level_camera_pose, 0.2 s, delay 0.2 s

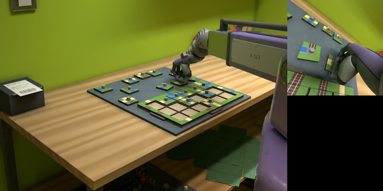R 163 504 1303, 0 100 0, -53 0 85, 0, tips 18 35 104, 19 60 104, 6 36 87, -8 32 78, -18 32 70. Camera 517, 2 40 92, 100 -4 0
R541626576500600500447500585000t500500500i500500500m500500500r500500500l500500500

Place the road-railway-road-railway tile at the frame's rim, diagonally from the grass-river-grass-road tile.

R541622575500600500446500584000t500501499i500496498m500499496r500499496l501499496
